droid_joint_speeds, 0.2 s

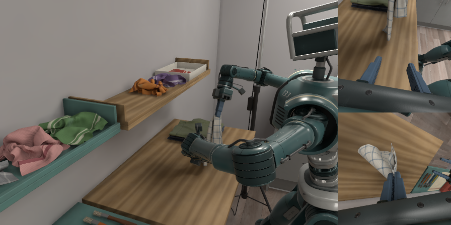R joints 86 53 -73 120 100 -78 33, 400 -115 1067, 7 43 -90, -56 76 32, 2. L joints 94 72 -111 119 -49 41 -73, 382 157 981, 5 -78 -63, -100 1 -9, 55. Torso joints 422. Base. Camera 116 1093 1509, 38 -86 -33, -91 -40 1

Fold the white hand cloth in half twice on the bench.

[0.11, 0.01, 0.11, -0.13, 0.31, -0.11, 0.55, 1.00, -0.11, -0.02, 0.13, -0.10, 0.35, 0.04, -0.21, 0.50, 0.000, 0.000, 0.000, 0.00]
